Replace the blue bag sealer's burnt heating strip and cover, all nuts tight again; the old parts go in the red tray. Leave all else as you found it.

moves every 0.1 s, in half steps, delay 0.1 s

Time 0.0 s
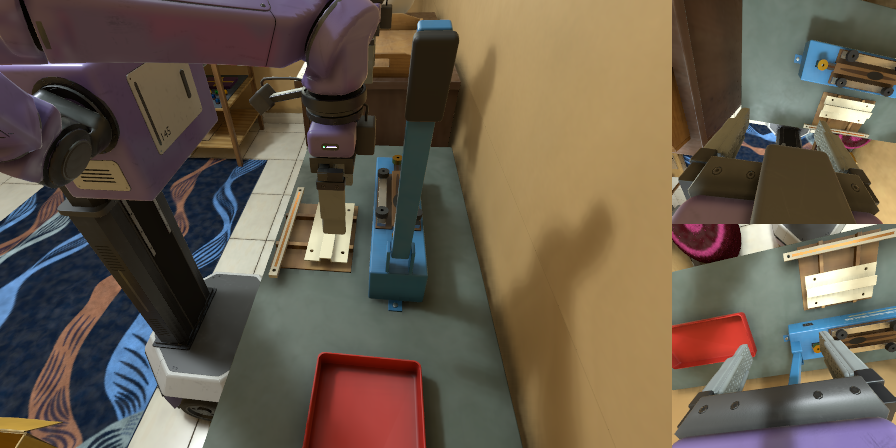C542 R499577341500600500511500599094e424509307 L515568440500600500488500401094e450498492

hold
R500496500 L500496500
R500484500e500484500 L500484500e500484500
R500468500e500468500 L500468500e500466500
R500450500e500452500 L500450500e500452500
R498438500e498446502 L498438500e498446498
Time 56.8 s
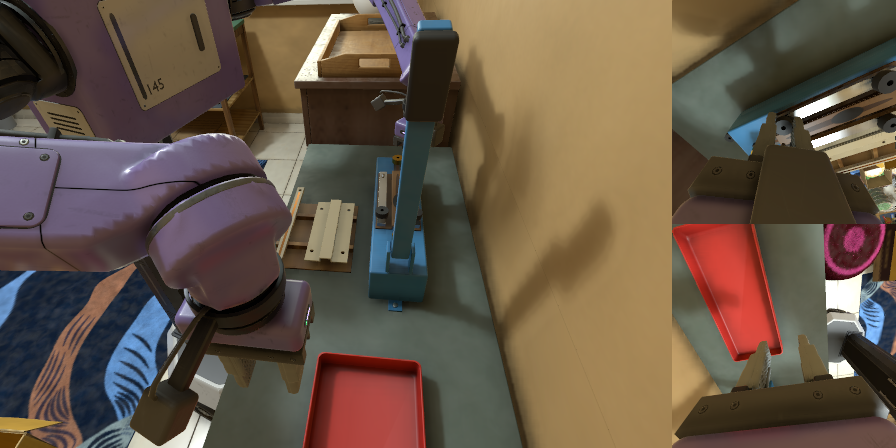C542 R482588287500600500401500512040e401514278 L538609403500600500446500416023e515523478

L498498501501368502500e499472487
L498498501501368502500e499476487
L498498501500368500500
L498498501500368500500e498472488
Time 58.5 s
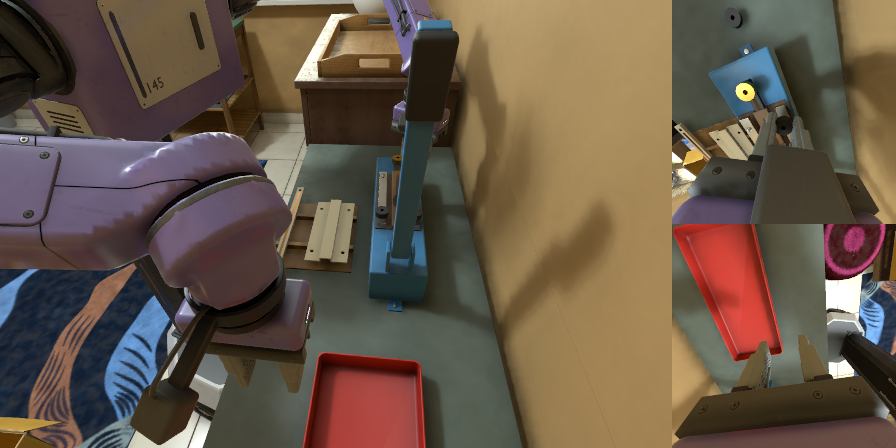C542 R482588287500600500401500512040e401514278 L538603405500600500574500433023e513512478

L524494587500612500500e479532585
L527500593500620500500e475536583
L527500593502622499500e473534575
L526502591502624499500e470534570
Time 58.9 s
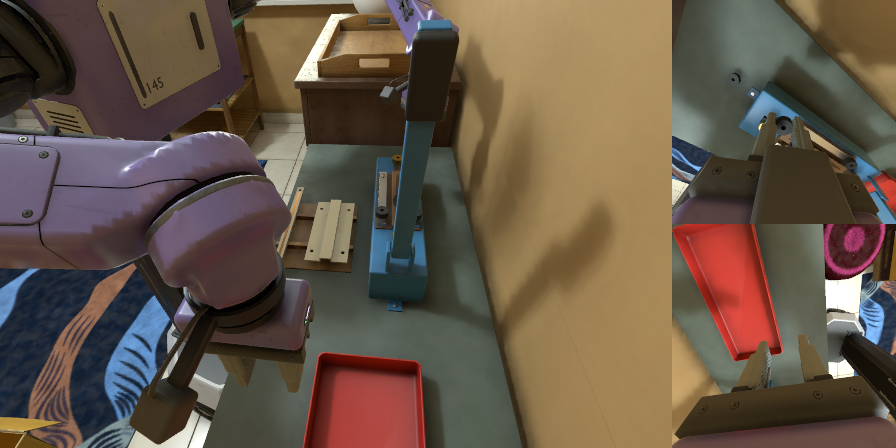C542 R482588287500600500401500512040e401514278 L543602420500600499516499401023e509518493

L523506586502624499500e470530561
L522516580502624499500e470530553
L519530567500624500500e478528538
L514546554500624500500e486530524
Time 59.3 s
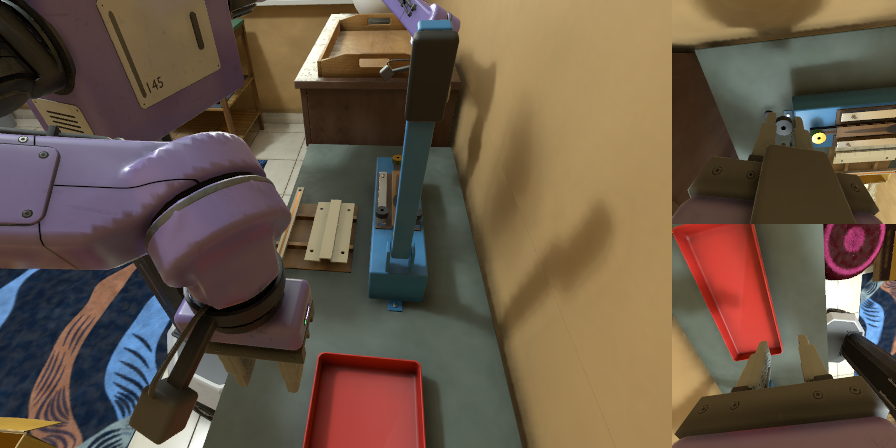C542 R482588287500600500401500512040e401514278 L547603435500600499444500417023e504524503

L509566536502624499500e496532509
L504578523502622499500e503534501
L502582515502610499500e505532493
L500578509500594500500e506530490
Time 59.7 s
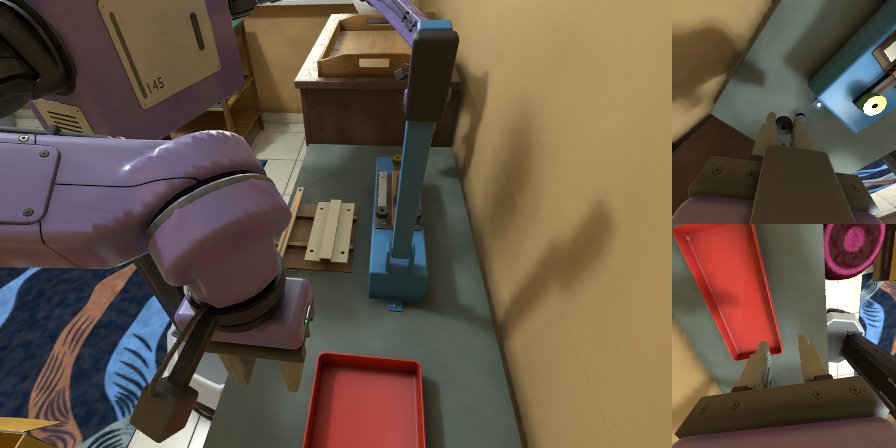C542 R482588287500600500401500512040e401514278 L549615441500600500403500477023e504529504

L500572504499560498500e510528485
L501566502499530498500e508524486
L501552502e508520486
L500538500
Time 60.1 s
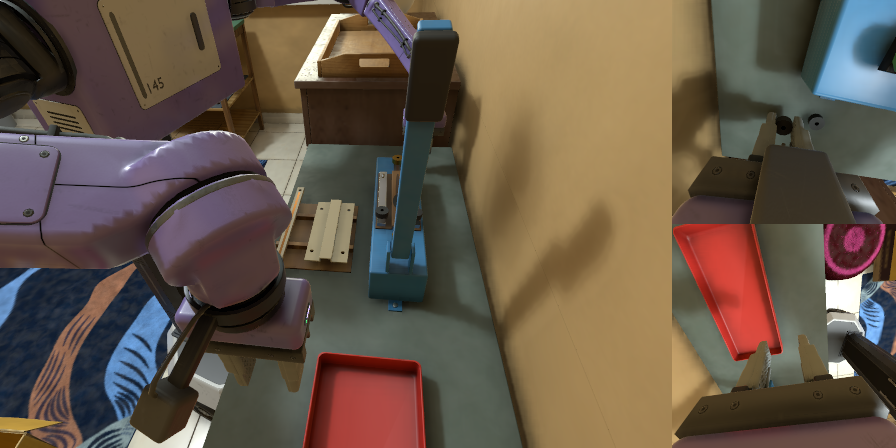C542 R482588287500600500401500512040e401514278 L549628442500600500401500511023e505534502

hold
hold
L500502500
hold
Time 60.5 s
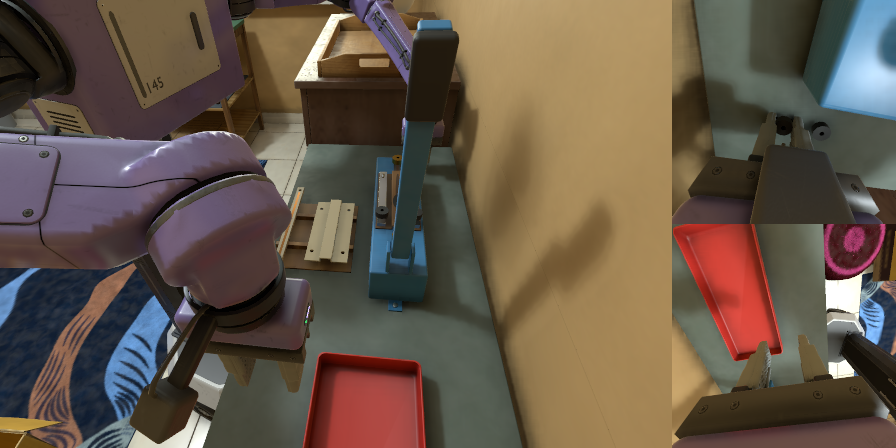C542 R482588287500600500401500512040e401514278 L549631442500600500401500511023e505535501

hold
L500502500500500500511
hold
hold
hold
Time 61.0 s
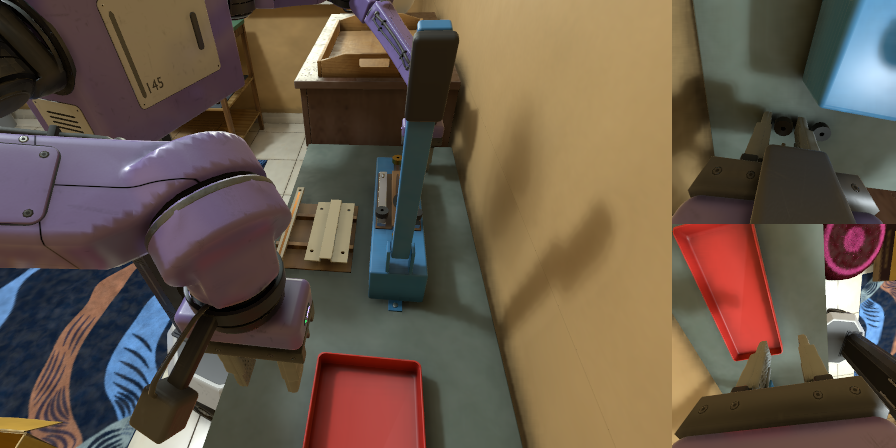C542 R482588287500600500401500512040e401514278 L549631442500600500401500511034e506535501

L500482500
L500454500
L499420498500516500500
L499392494500542500500
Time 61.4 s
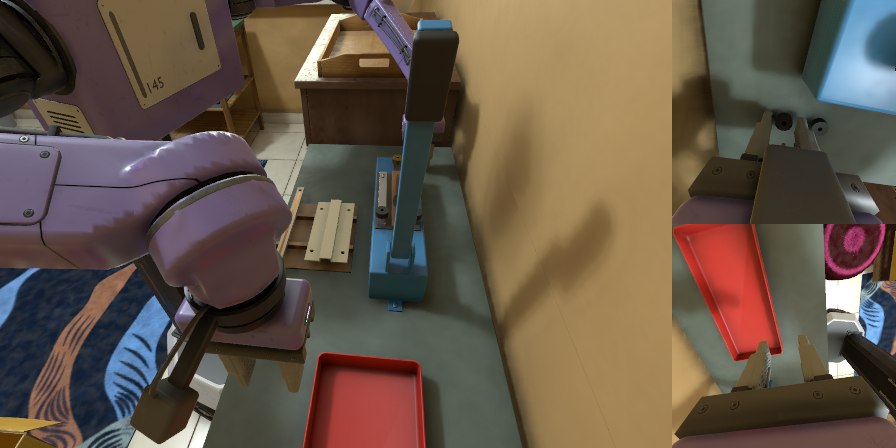C542 R482588287500600500401500512040e401514278 L549625442501600500401501513034e504532503

L495382482501574502500e487472519
L489384465501600502500
L476410440501614502500
L464442412500618500500
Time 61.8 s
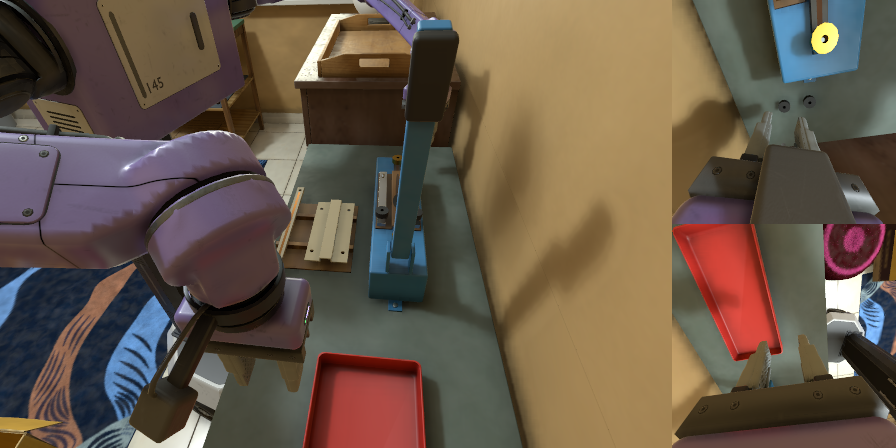C542 R482588287500600500401500512040e401514278 L547605436500600500421500562034e503527504

L453474393500616500500e537496443
L449490382500612500500e542504428
L447498378500608500500e540508425
L447500378500608500500e540512413
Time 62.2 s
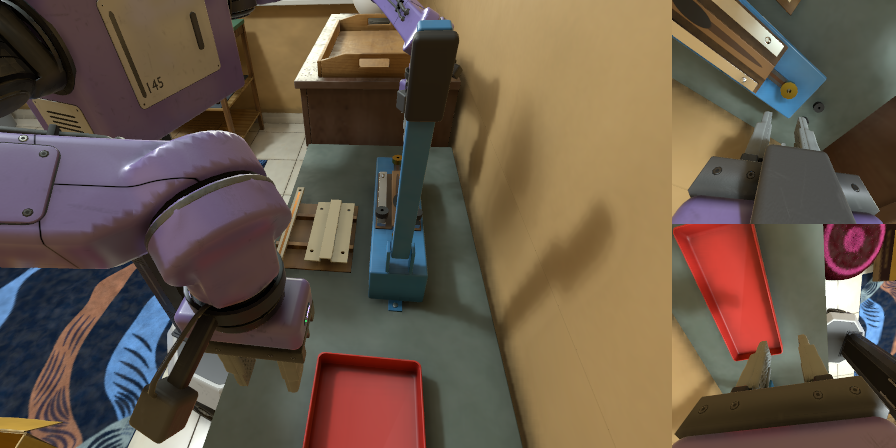C542 R482588287500600500401500512040e401514278 L538602417500600500479500598034e510527493

L446500379500608500500
L446500379498608501500
L446500379498608501500e525516401
L447500378498606501500e517522401
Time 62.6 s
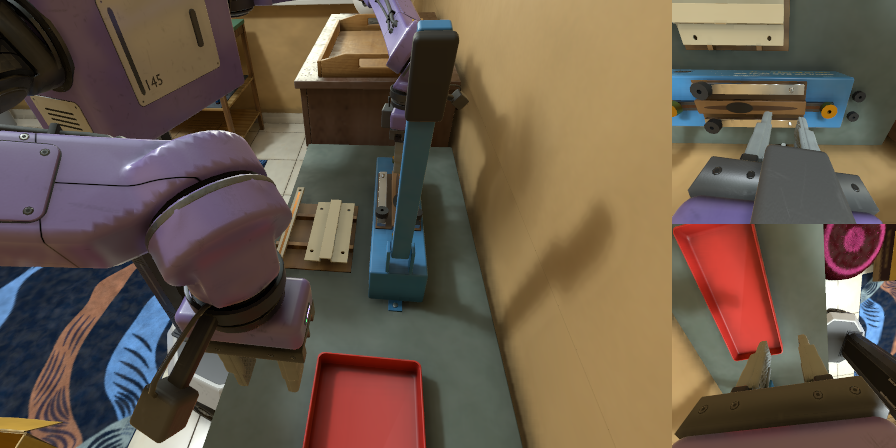C542 R482588287500600500401500512040e401513278 L529602396500600500544500590034e515528476

L449500384500604500500e511524402
L453502393497598499500e505524403
L461510414497580499500e500526422
L474524441497552499500
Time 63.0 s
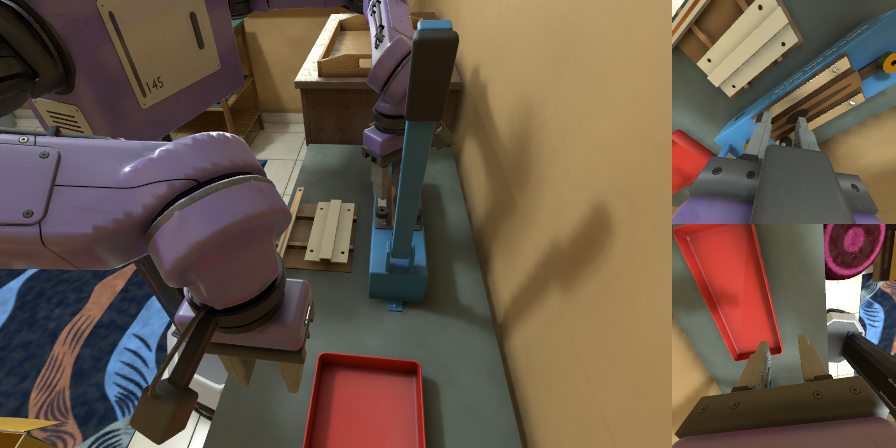C542 R482588287500600500401500512040e401514278 L520602376500600500587500549034e517533459

L485536469500526500500
L496540489
L499534498
hold
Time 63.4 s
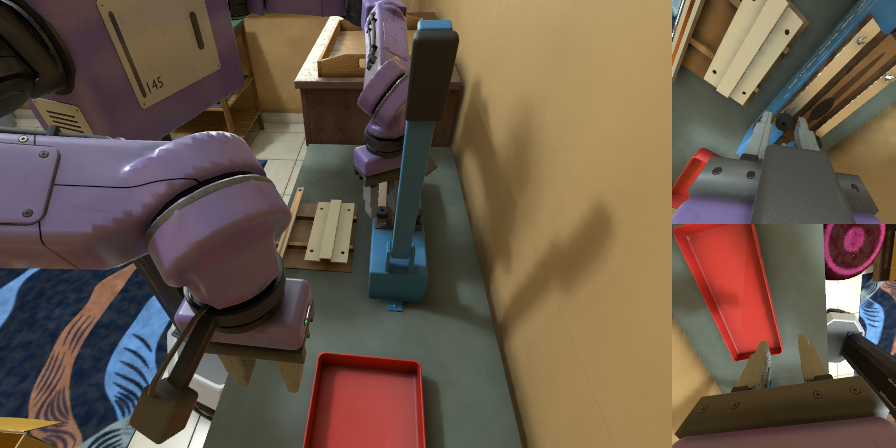C542 R482588287500600500401500512040e401514278 L518608372500600500592500539034e516537454

hold
hold
L500500500
hold
L500500500500500500465
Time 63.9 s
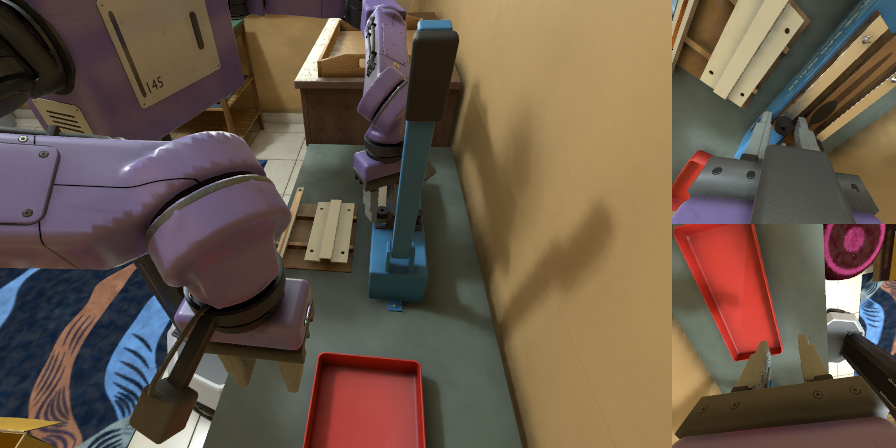C542 R482588287500600500401500512040e401514278 L518609372500600500592500539034e516537454

L500500500
hold
hold
L500500500500476500500
L500500500500434500500e501490497
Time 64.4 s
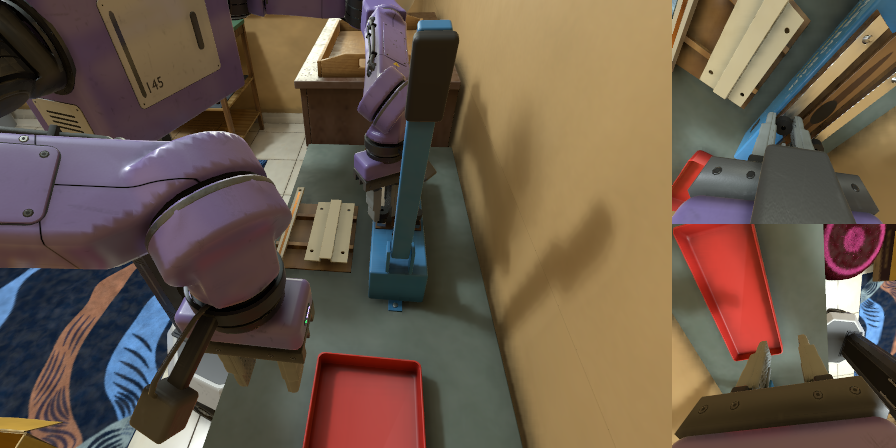C542 R482588287500600500401500512040e401514278 L518609372500600500592500539024e516537454

L500500500500394500500
L500500500500374500500e502476495
L500500500500368500500e501476497
L500500500500368500500
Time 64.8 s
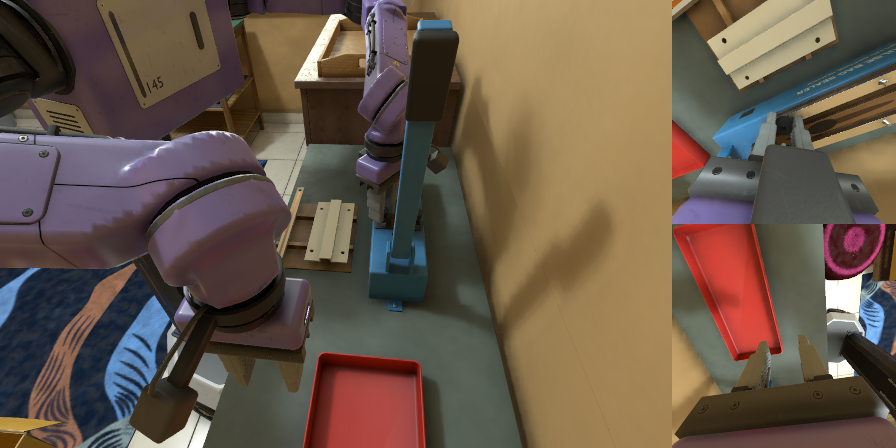C542 R482588287500600500401500512040e401514278 L518609372500600500552500585024e516533454

L500500500500368500500e501472493
L500500500500368500500
L500500500500368500500e499474494
L501500502500368500500
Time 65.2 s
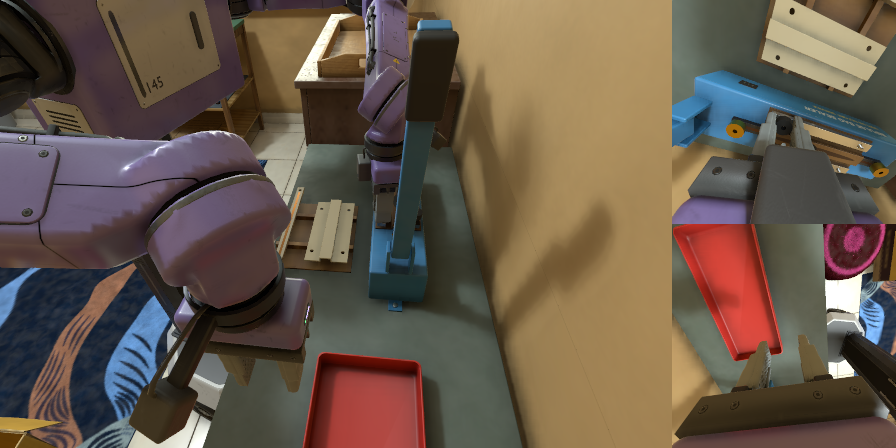C542 R482588287500600500401500512040e401514278 L518609372500600500475500597024e516528452

L501500502500368500500e498474492
L501500502500368500500
L501500502500368500500e495468487
L501500502500368500500
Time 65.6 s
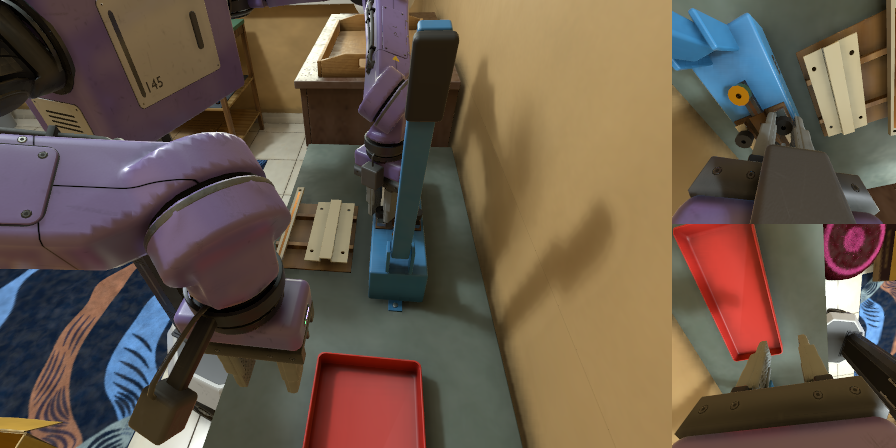C542 R482588287500600500401500512040e401514278 L518609372500600500413500549024e515522450

L501500502500368500500e493466483
L501500502500366500500
L501500502500366500500e491468480
L501500502500368500500
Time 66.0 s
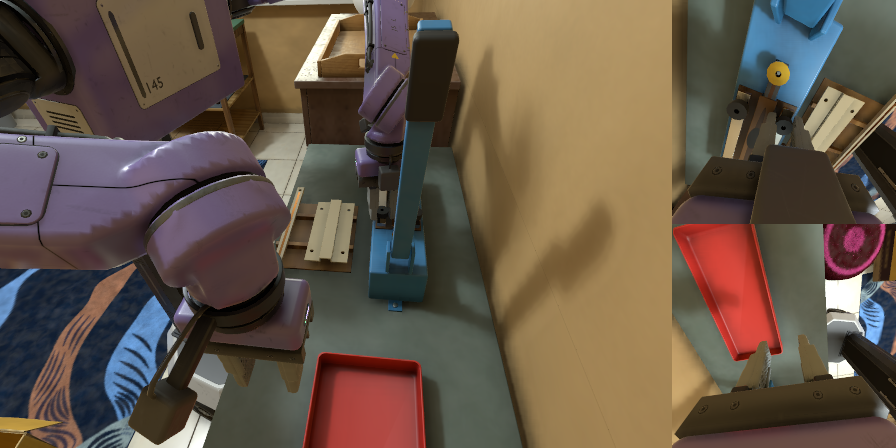C542 R482588287500600500401500512040e401514278 L518609372500600500405500470024e514516447

L501500502500368500500e487466482
L501500502500368500500
L498500501500368500500e485466477
L498500501500368500500
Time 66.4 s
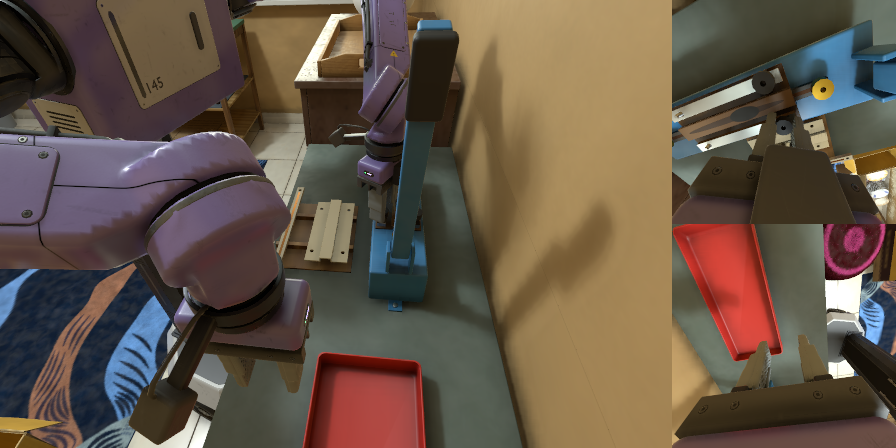C542 R482588287500600500401500512040e401514278 L518609372500600500455500410024e511509443

L500500500500368500500
L500500500500368500500e476462470
L500500500500368500500
L500500500500368500500e473468469
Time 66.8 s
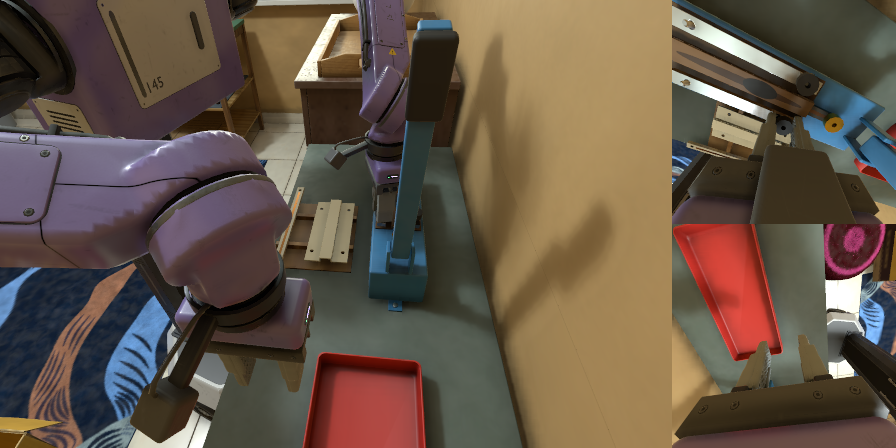C542 R482588287500600500401500512040e401514278 L518609372500600500534500406024e507503438

L500500500500392500500
L500500500500434500500
hold
hold
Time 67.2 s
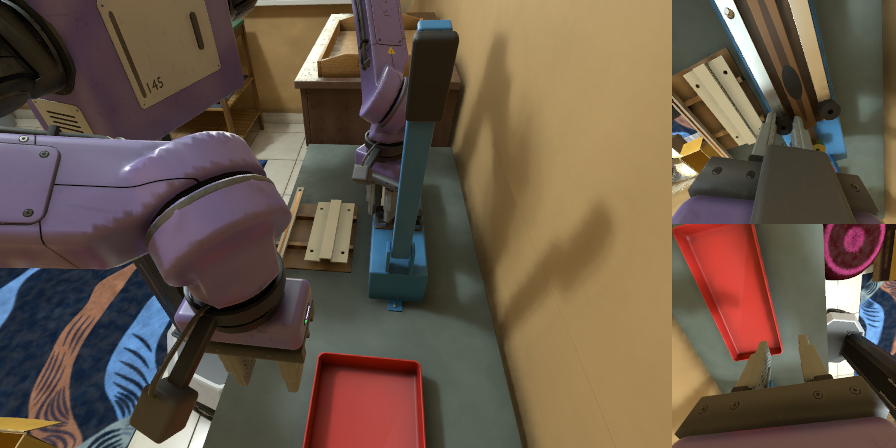C542 R482588287500600500401500512040e401514278 L518609372500600500580500440024e504499434

hold
hold
L500500500500546500510
L500500500500590500508e522524527
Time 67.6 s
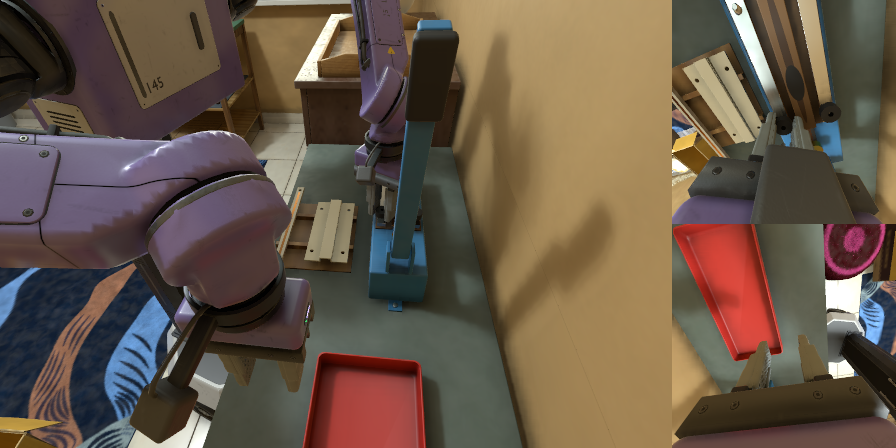C542 R482588287500600500401500512040e401514278 L518609372500600500577500436034e504499434

L500500500500622500500
L501500502500630500500e530538536
L501500502500632500500
L500500500500632500500e526542534
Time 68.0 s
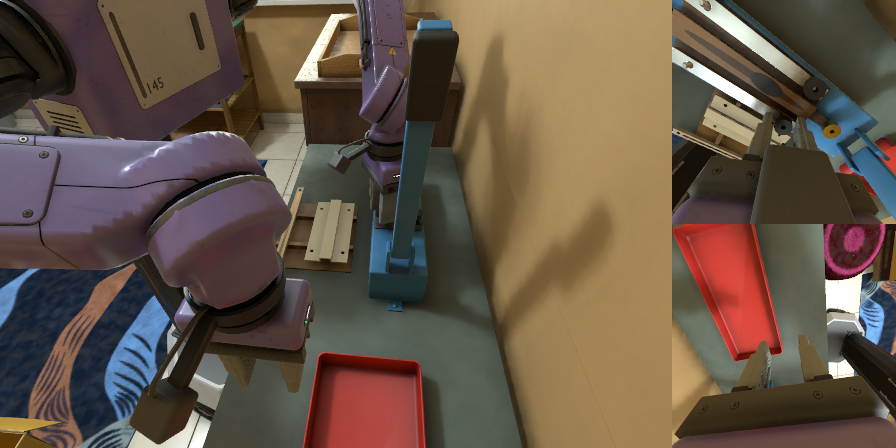C542 R482588287500600500401500512040e401514278 L518609372500600500511500401032e509506440

L500500500500632500500
L500500500500632500500e520542528
L500500500500632500500
L500500500500632500500e515540522
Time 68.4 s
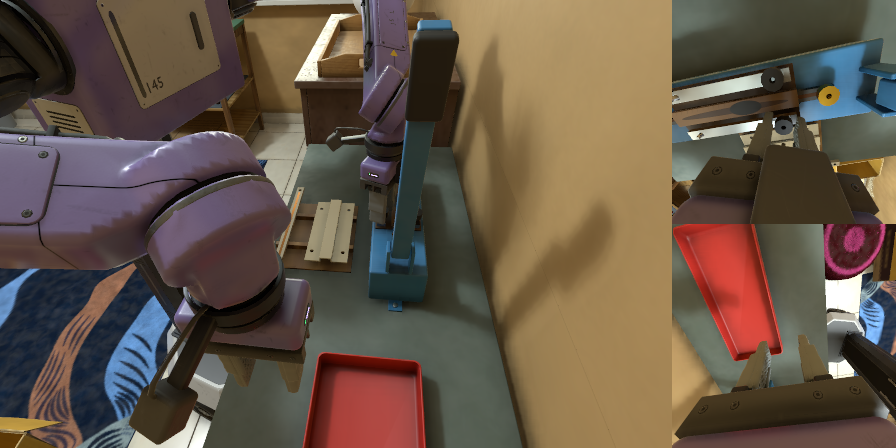C542 R482588287500600500401500512040e401514278 L518609372500600500436500423032e513513445

L500500500500632500500
L500500500500632500500e511538519
L500500500500632500500
L500500500500632500500e508536518
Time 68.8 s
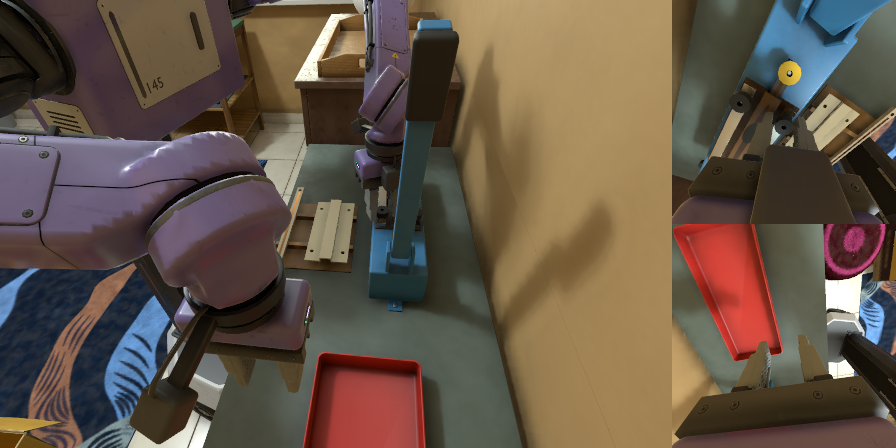C542 R482588287500600500401500512040e401514278 L518609372500600500400500494032e515519448

L500500500500632500500
L500500500500632500500e506538519
L498500501500632500500
L500500500500632500500
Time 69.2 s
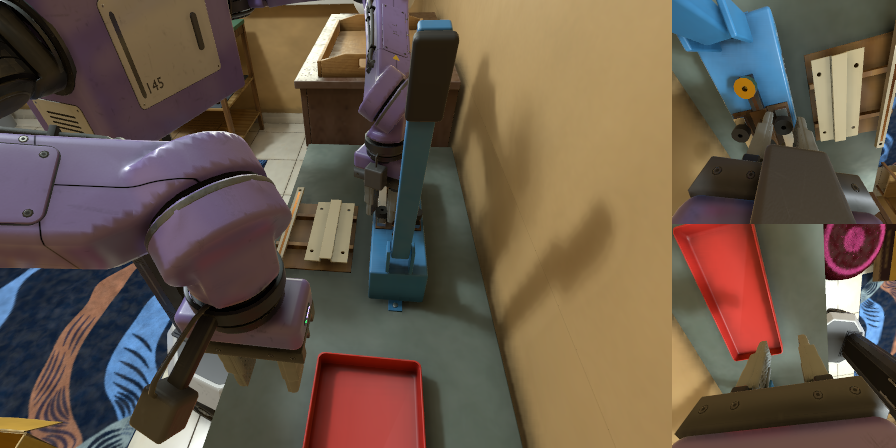C542 R482588287500600500401500512040e401514278 L518609372500600500426500568032e516525451

L500500500500632500500e503532510
L500500500500632500500
L500502500500632500500e501532511
L500500500500632500500
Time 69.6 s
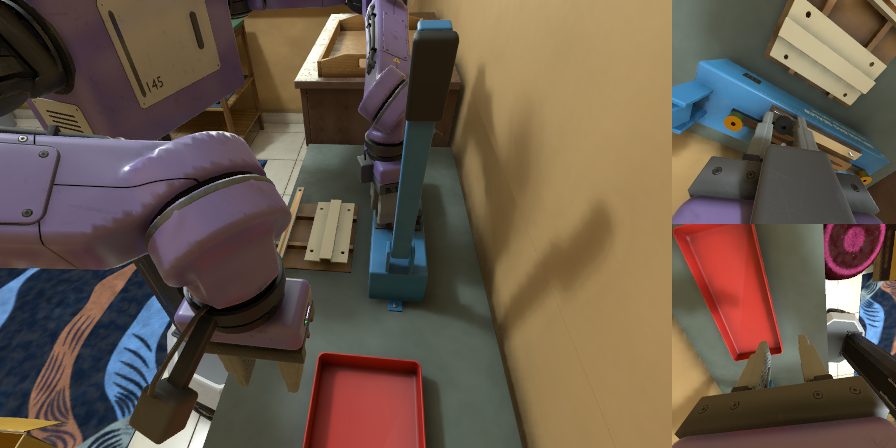C542 R482588287500600500401500512040e401514278 L518609372500600500498500600032e516530453

L500500500500632500500e500532512
L500498500498632501500
L498502501498632501500e499532510
L499502503500618500487
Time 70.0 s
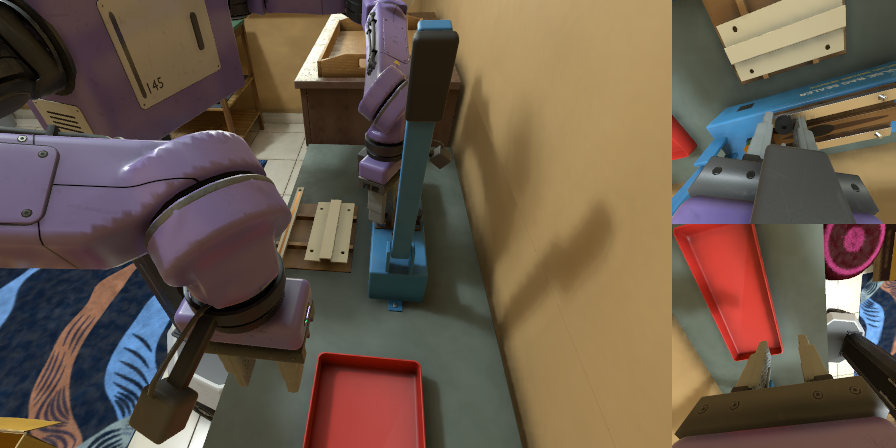C542 R482588287500600500401500512040e401514278 L518609372500600500571500571032e516535454

L500500500500542500500
L500500500500456500500e501492497
L500500500500394500500
L500500500500374500500e501480497
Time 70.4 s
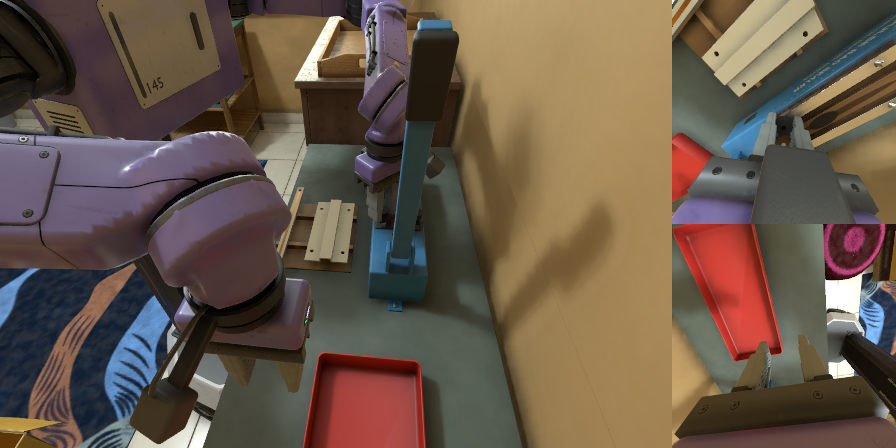C542 R482588287500600500401500512040e401514278 L518609372500600500568500573023e516535454

L500500500500368500500
L500500500500368500500e501474493
L500500500500368500500
L500500500500368500500e499470494
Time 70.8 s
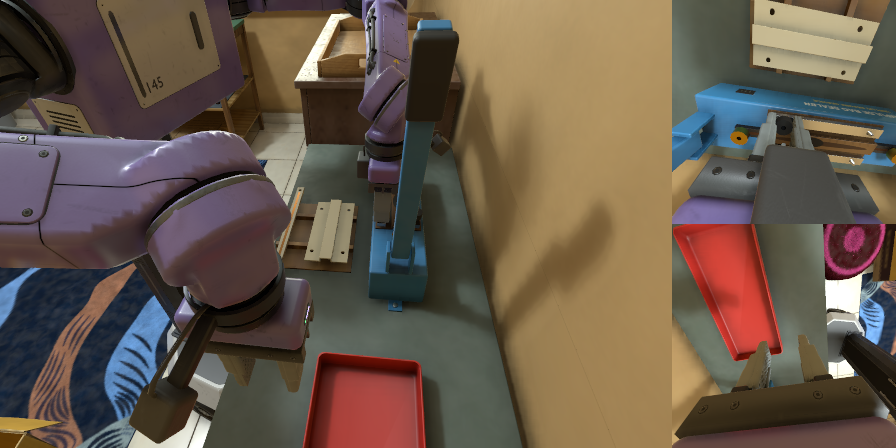C542 R482588287500600500401500512040e401514278 L518609372500600500495500600023e516530453

L500500500500368500500e499474494
L500500500500368500500
L500500500500368500500e497470490
L501500502500368500500
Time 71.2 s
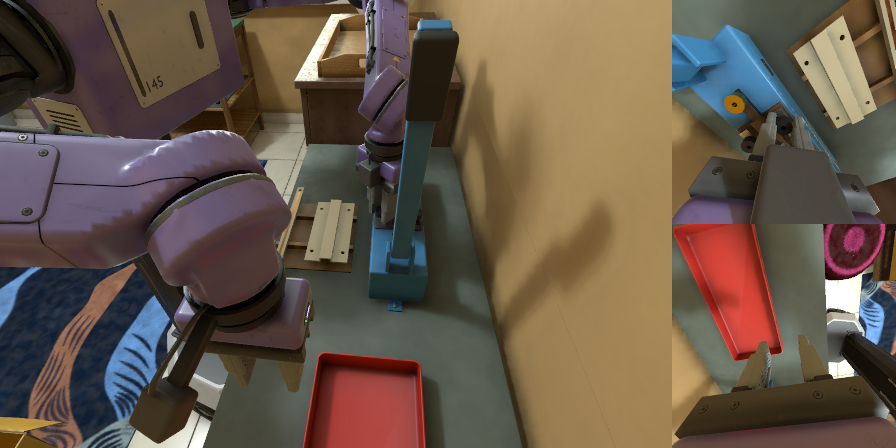C542 R482588287500600500401500512040e401514278 L518609372500600500424500565023e516525451

L501500502500368500500e495468487
L501500502500366500500
L501500502500366500500e493468483
L500500500500368500500
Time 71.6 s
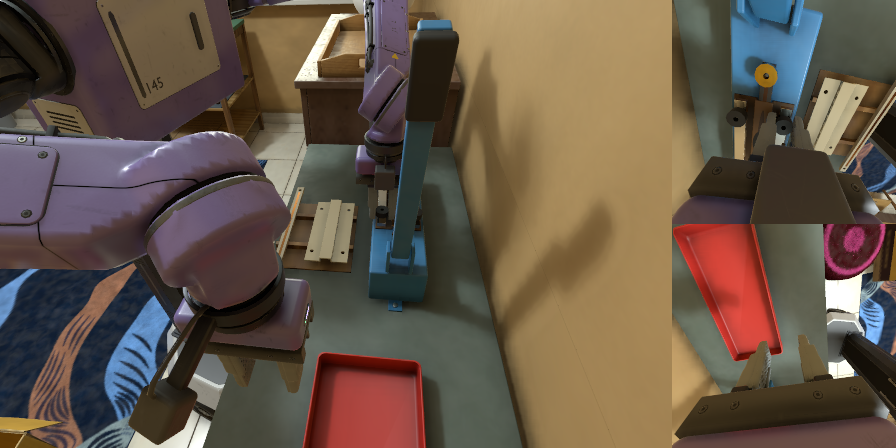C542 R482588287500600500401500512040e401514278 L518609372500600499401500490023e515519448

L500498500500368500500e490468483
L500498500500368500500
L500498500500368500500e486464480
L500498500500368500500
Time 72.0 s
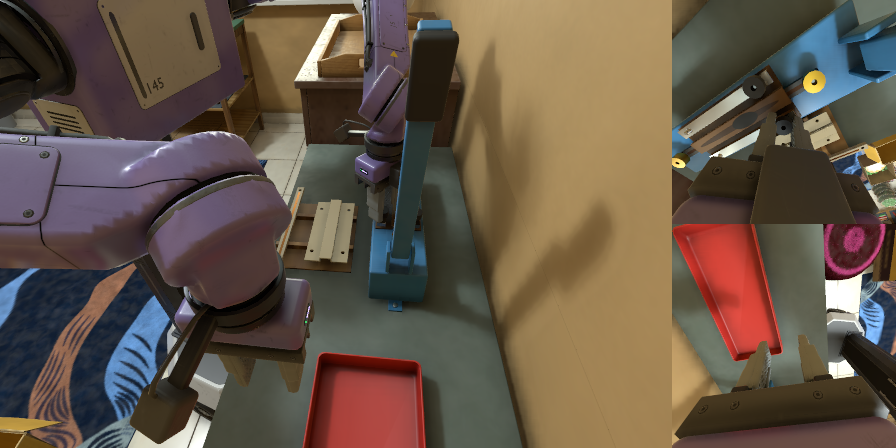C542 R482588287500600500401500512040e401514278 L518609372500600500438500421023e512512445

L500498500500368500500e484464475
L500498500500368500500
L500498500500368500500e480464472
L500498500498368501500
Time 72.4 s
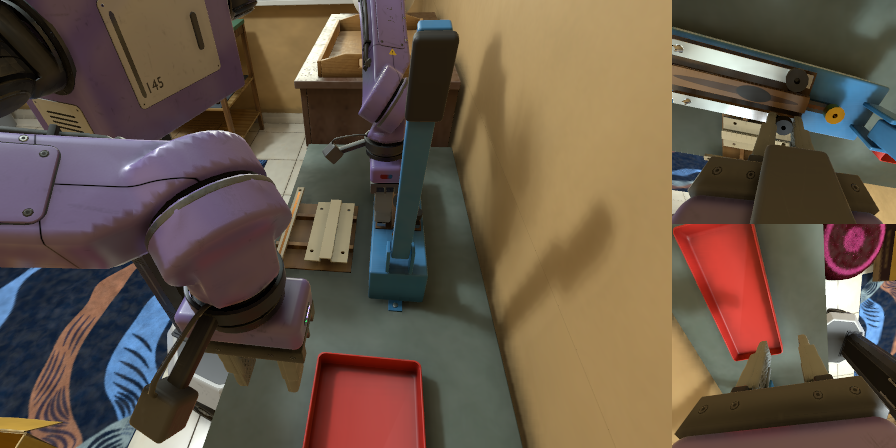C542 R482588287500600500401500512040e401514278 L518609372500600500514500401023e509506440

L500498500500368500500
L500498500500374500500e471464468
L500498500500412500500
L500498500500456500500
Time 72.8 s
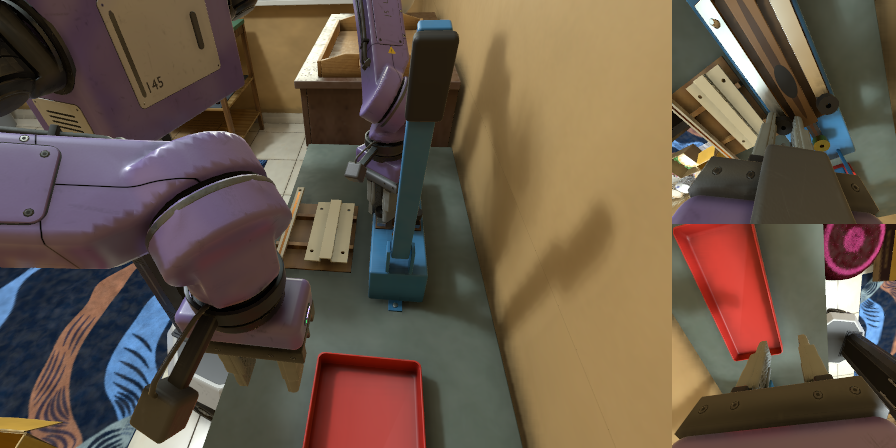C542 R482588287500600500401500512040e401514278 L518609372500600500577500436023e504500435

hold
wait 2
L500498500500500500500
L500498500500506500510
L500498500500544500508
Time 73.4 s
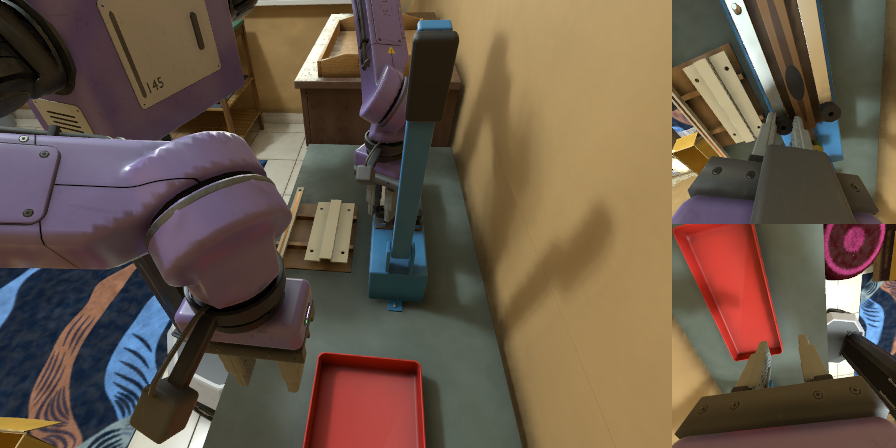C542 R482588287500600500401500512040e401514278 L518609372500600500580500440023e504499435

L500500500500588500500e521524525
L500502500500620500500
L501502502500630500500e530540536
L501500502500632500500
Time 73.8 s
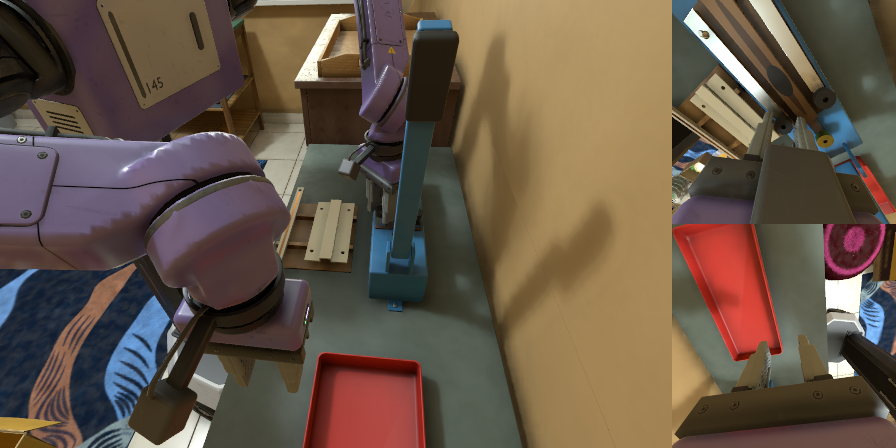C542 R482588287500600500401500512040e401514278 L518609372500600500540500408031e508504439

L501500502500632500500e525542532
L500500500500632500500
L500500500500632500500e518540529
L500500500500632500500
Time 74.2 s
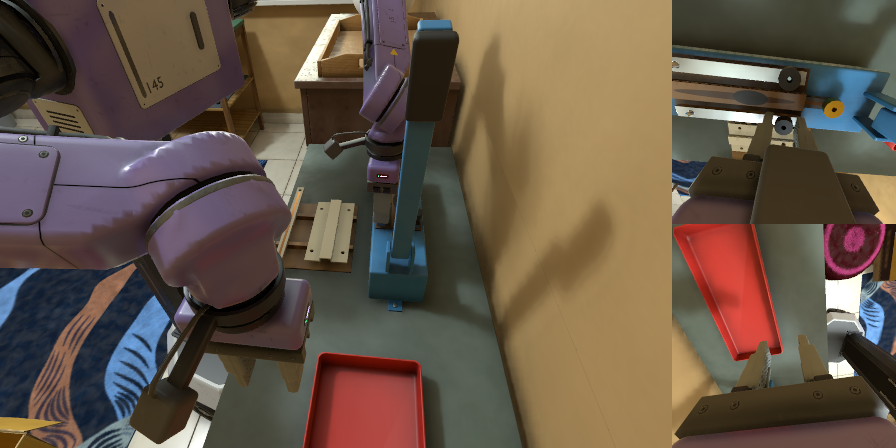C542 R482588287500600500401500512040e401514278 L518609372500600500461500408031e512511444

L500500500500632500500e515540526
L500500500500632500500
L498500501500632500500e511538519
L500500500499632498500
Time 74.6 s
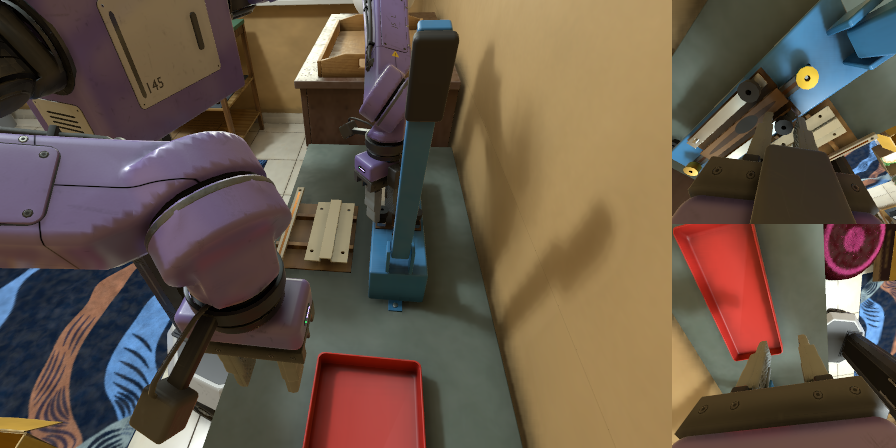C542 R482588287500600500401500512040e401514278 L518609372500600500407500464031e514518448

L500500500500632500500e508538518
L500500500500630500500
L500500500500632500500e505534513
L500500500500632500500
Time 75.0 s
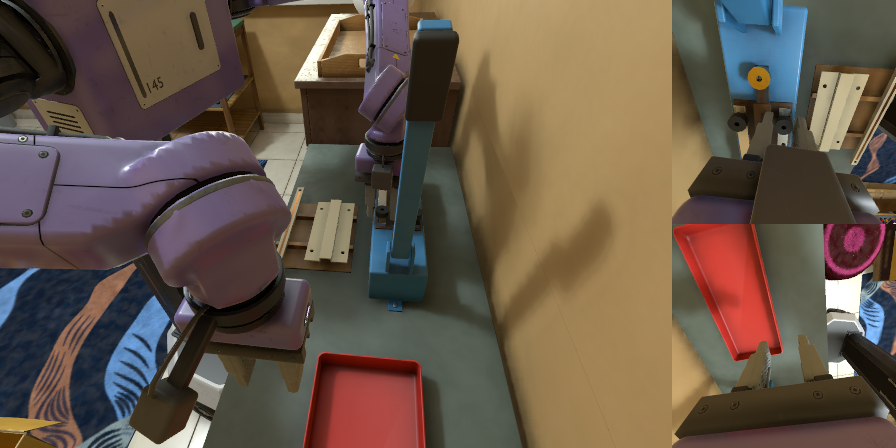C542 R482588287500600500401500512040e401514278 L518609372500600500409500542031e516524451

L500500500500632500500e503532514
L500500500500632500500
Re500496500 L498502501500632500500e502534512
L500500500500632500500
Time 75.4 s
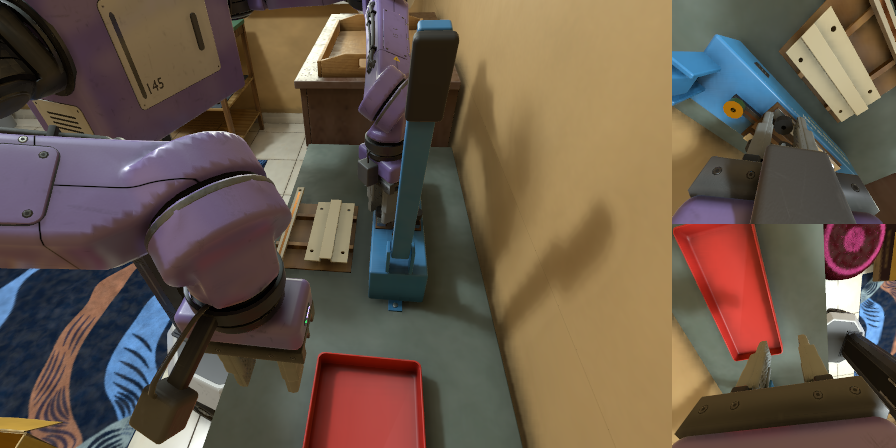C542 R482588287500600500401500512040e401514278 L518609372500600500468500595031e516529452

L500500500500632500500e500532509
L500500500499632498500
L498500501500632500500e499534510
L500498500498632501500
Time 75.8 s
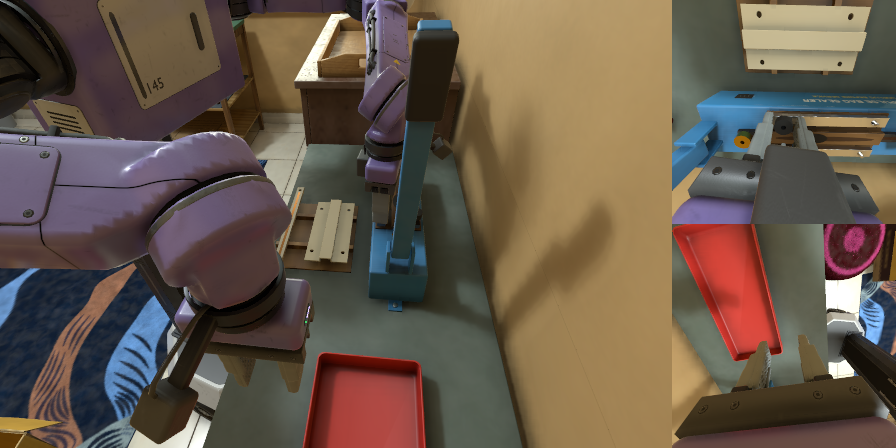C542 R482588287500600500401500512040e401514278 L518609372500600500546500589031e516534454

L500500500500618500488
L501502502500542500500e499510503
L500500500500458500500
L500500500500396500500e502482495
